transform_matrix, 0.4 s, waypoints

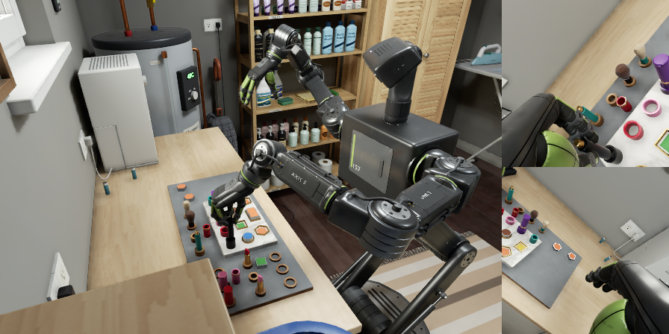R 289 -381 294, 0 -1 -100, 100 0 0, 96, tips 15 -12 123, 21 106 124, 4 106 125, -13 107 122, -28 104 102. L 562 -13 118, 0 1 -100, -92 40 0, 6, tips 14 -34 124, 24 -55 126, 6 -56 125, -10 -42 56, -22 -42 51. Camera 786 659 674, -34 -80 -49, -91 41 -3
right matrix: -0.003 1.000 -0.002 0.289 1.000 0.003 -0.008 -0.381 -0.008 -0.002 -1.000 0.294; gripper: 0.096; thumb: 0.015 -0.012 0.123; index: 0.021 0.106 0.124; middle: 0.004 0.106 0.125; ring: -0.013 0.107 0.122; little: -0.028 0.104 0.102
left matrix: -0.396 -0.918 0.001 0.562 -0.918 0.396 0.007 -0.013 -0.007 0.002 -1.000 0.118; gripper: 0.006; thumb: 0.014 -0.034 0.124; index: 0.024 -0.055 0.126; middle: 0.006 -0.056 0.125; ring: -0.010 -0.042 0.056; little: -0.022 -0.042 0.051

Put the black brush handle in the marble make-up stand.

right matrix: -0.001 1.000 -0.002 0.289 1.000 0.001 -0.007 -0.381 -0.007 -0.002 -1.000 0.294
left matrix: -0.385 -0.923 0.003 0.564 -0.923 0.385 0.005 -0.012 -0.005 0.000 -1.000 0.112; gripper: 0.000; thumb: 0.016 -0.051 0.119; index: 0.022 -0.045 0.122; middle: 0.005 -0.048 0.122
